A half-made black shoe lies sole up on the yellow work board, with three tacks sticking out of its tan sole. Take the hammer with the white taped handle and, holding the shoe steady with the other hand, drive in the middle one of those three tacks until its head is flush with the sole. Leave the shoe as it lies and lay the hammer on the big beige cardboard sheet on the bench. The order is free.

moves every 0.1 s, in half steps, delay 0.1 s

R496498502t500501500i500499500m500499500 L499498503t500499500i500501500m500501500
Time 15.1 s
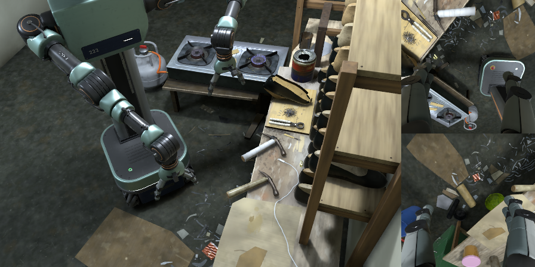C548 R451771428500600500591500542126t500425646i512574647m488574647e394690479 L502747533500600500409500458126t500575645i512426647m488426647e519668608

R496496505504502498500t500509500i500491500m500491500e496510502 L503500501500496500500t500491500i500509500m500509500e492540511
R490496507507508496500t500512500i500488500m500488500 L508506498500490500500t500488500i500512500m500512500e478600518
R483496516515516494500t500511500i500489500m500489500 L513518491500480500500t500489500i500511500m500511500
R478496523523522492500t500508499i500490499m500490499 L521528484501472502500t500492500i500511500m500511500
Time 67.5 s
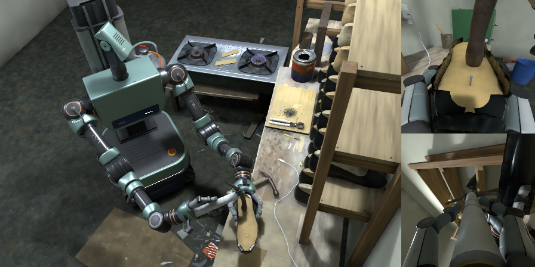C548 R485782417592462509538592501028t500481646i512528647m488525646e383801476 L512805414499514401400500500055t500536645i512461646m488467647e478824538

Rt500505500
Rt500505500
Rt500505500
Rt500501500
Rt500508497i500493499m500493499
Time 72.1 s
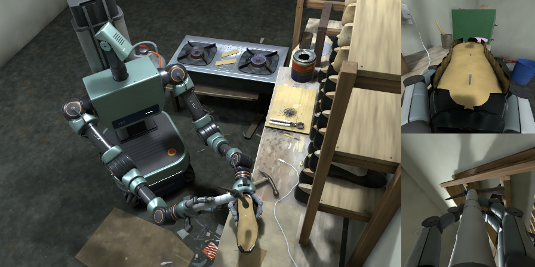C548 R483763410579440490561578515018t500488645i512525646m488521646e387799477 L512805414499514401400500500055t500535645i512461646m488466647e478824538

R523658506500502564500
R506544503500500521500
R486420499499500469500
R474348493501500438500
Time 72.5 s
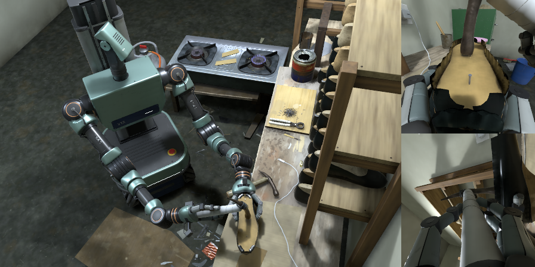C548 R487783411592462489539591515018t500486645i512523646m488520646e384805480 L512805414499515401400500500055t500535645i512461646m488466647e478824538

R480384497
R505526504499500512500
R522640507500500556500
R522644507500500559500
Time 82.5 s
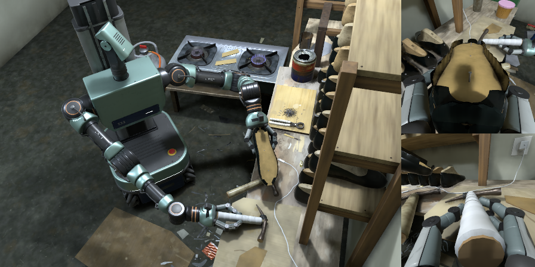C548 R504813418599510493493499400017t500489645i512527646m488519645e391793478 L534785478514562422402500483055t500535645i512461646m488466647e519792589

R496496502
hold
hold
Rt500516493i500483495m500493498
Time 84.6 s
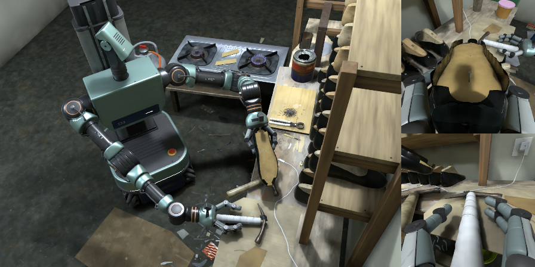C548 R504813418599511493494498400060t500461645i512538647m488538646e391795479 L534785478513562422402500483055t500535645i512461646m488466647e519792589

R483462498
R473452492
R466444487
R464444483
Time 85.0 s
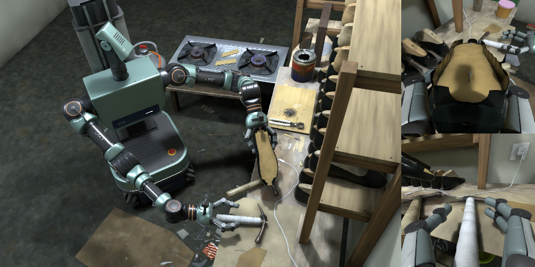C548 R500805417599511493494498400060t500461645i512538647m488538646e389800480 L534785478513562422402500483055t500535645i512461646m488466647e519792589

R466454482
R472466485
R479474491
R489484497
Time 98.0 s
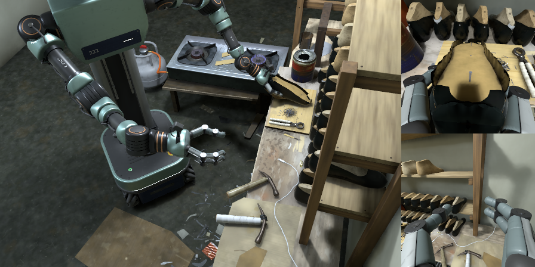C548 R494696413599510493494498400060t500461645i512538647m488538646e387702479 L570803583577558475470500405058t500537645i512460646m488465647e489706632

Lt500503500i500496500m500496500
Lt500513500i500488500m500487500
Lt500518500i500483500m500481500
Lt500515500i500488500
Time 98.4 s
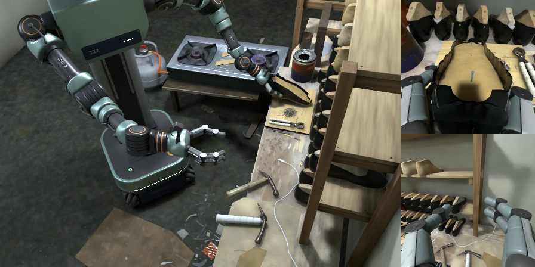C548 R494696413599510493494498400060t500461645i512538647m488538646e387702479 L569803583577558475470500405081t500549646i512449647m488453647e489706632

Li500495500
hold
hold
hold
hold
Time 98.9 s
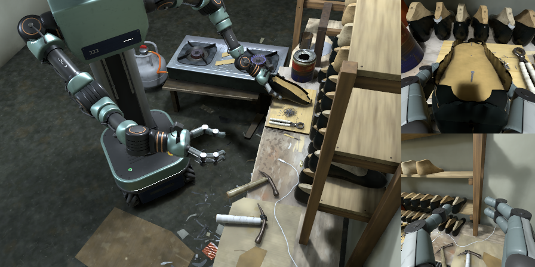C548 R494696413599510493494498400060t500461645i512538647m488538646e387702479 L569803583577558475470500405096t500557646i512444647m488444647e489706632

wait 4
L498496501
L498490501
L498484501
L498472501
L501462502499500498500
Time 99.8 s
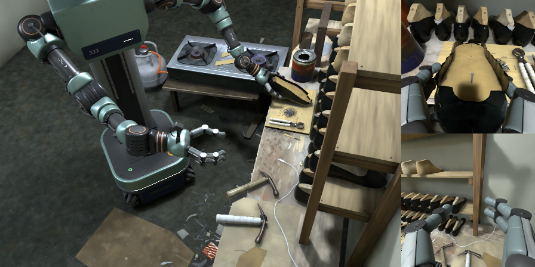C548 R494696413599510493494498400060t500461645i512538647m488538646e387702479 L569801583577558475470500405096t500557646i512444647m488444647e491703633

L508450498499502494500
L516444496497502490500
L520444494496502488500
L522448495496502488500
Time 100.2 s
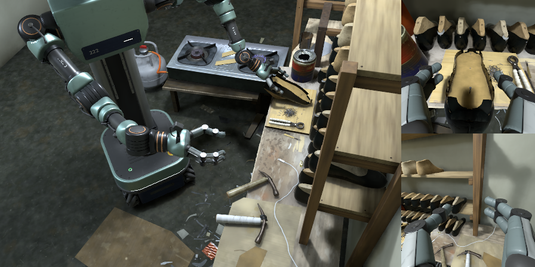C548 R494696413599510493494498400060t500461645i512538647m488538646e387702479 L572791582580555474469500405096t500557646i512444647m488444647e499692632

L518460495497502490500
L514472497498500492500
L506484499
hold
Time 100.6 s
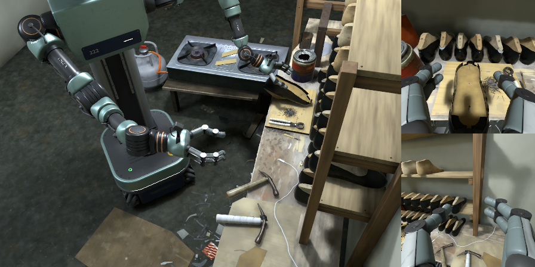C548 R494696413599510493494498400060t500461645i512538647m488538646e387702479 L576784581582549472468500405096t500557646i512444647m488444647e503687630

hold
L498498501
hold
R496488502e500490500 L498488501e498492501
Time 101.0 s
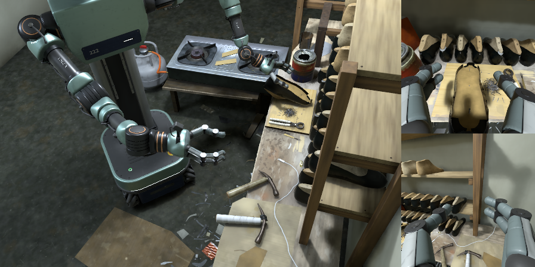C548 R494696413599510493494498400060t500461645i512538647m488538646e387702479 L576784581583549472468500405096t500557646i512444647m488444647e503686630

R496474502e500474500 L498474501e500476500
R496456502e502460499 L498456501e505456497
R496446502e501452497 L498444501e515438490
R498444501e502450499 L498444501e513440491
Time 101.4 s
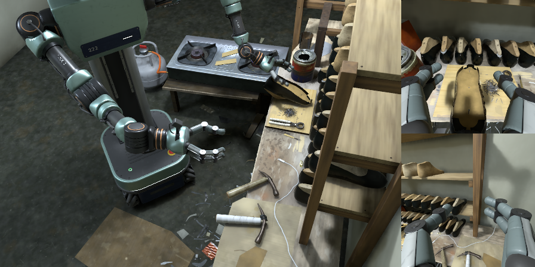C548 R494692413599510494494498400060t500461645i512538647m488538646e387698479 L576779581582549472468500405096t500557646i512444647m488444647e504682629

R498448501e502452499 L498448501e506448494
R496456502e500456500 L498454501e500458500
R496456502e500456500 L498454501e498460501
R496456502e500454500 L498454501e496462502
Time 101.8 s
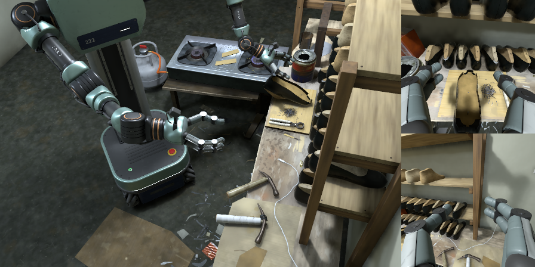C548 R494680413599510494494498400060t500461645i512538647m488538646e387686478 L576768581582549472468500405096t500557646i512444647m488444647e506668628

R498460501e500456500 L498460501e489470508
R496472502e500460500 L498470501e477490517
hold
hold
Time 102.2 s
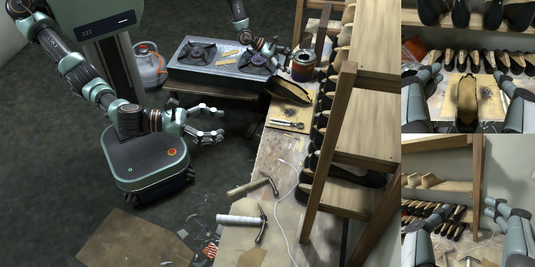C548 R494674413599510494494498400060t500461645i512538647m488538646e387679479 L576761581582549472468500405096t500557646i512444647m488444647e503664630

hold
hold
hold
hold
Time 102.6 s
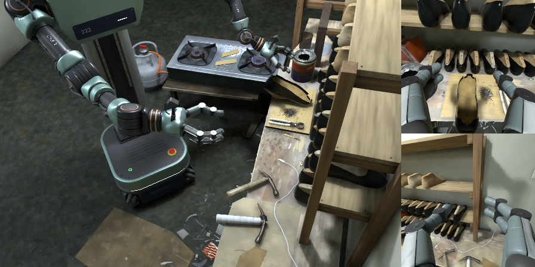C548 R494674413599510494494498400060t500461645i512538647m488538646e387679479 L576761581583549472468500405096t500557646i512444647m488444647e503664630

hold
hold
hold
hold
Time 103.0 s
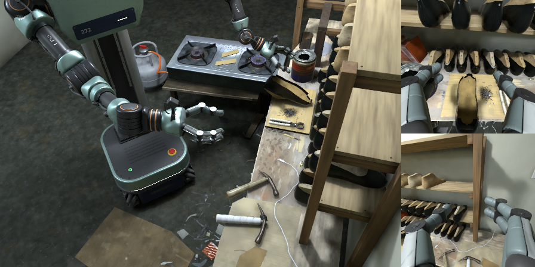C548 R494674413599510494494498400060t500461645i512538647m488538646e387679479 L576761581583549472468500405096t500557646i512444647m488444647e503664630

hold
hold
hold
hold
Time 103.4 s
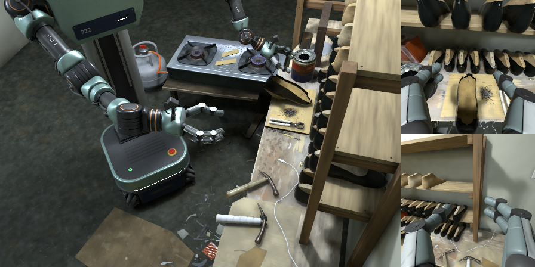C548 R494674413599510494494498400060t500461645i512538647m488538646e387679479 L576761581583549472468500405096t500557646i512444647m488444647e503664630

done
